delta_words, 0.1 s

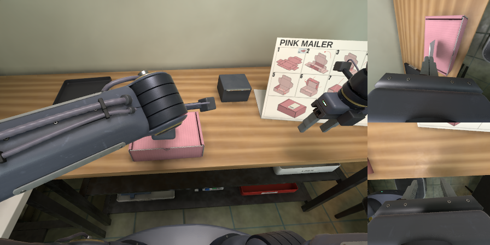R 370 388 322, -10 99 13, 99 9 8, 60. L -48 342 323, -5 77 63, 4 63 -77, 0. Base. Camera 540, 0 75 66, 100 0 0

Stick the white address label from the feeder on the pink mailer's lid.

R right 0 L away 1 tipaway 0 open 1 B500500500
